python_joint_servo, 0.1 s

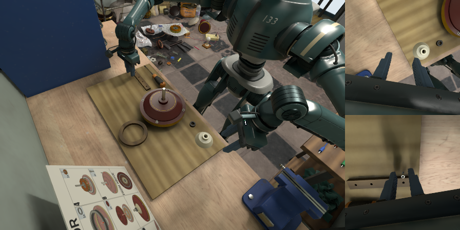R joints 77 54 -87 92 -98 82 27, 491 -300 38, 1 0 -100, 18 -98 0, 24. L joints 64 66 -49 117 -95 90 7, 444 270 187, 26 -21 -94, -63 -78 0, 44. Torso joints 439. Base. Camera 750 355 667, -38 -43 -82, -82 57 8
right.servo_j([1.340, 0.943, -1.522, 1.600, -1.712, 1.428, 0.479])
right.gripper.move(0.024)
left.servo_j([1.113, 1.149, -0.854, 2.040, -1.653, 1.579, 0.128])
left.gripper.move(0.044)
torso.move(0.439)
base.move(0.000, 0.000, 0.000)

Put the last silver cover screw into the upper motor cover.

right.gripper.move(0.007)
